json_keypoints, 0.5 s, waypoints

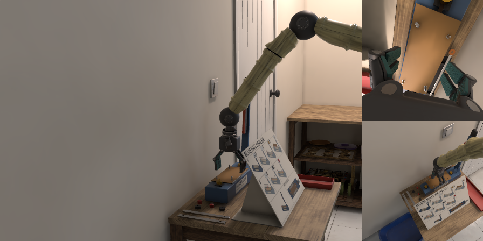R 717 -681 99, 0 0 -100, 74 -67 0, 101. Base. Camera 1432 1053 691, -27 -94 -19, -96 28 -3
{"arm": {"points": [717.2, -681.4, 218.7, 672.2, -640.6, 98.9, 761.8, -721.5, 98.5]}, "base": [0.0, 0.0, 0.000]}

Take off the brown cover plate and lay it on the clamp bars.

{"arm": {"points": [715.2, -683.9, 214.6, 670.7, -642.3, 94.9, 759.0, -724.6, 94.3]}}
